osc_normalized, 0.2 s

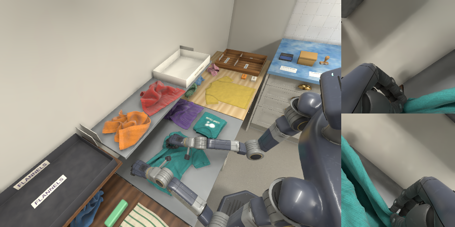R 650 28 52, 47 6 -88, 87 13 47, 0, tips 16 44 122, 22 57 126, 4 53 124, -12 50 122, -27 53 109. L 694 265 107, 44 2 -90, -90 -3 -44, 0, tips 12 -47 122, 21 -51 124, 4 -55 125, -12 -49 122, -27 -51 109. Base. Camera 250 497 978, 43 -56 -71, -84 -54 -8

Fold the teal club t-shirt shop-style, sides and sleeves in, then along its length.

[-0.002, 0.006, 0.026, 0.000, 0.000, 0.000, 1.00, 0.000, 0.000, 0.000, 0.000, 0.000, 0.000, 0.000, 0.000, 0.000, 0.000, 0.000, 0.000, 0.000, 0.000, 0.000, -0.094, -0.017, 0.078, -0.006, -0.015, -0.069, 1.00, 0.000, 0.000, 0.000, 0.000, 0.000, 0.000, 0.000, 0.000, 0.000, 0.000, 0.000, 0.000, 0.000, 0.000, 0.000, 0.000, 0.000, 0.000]
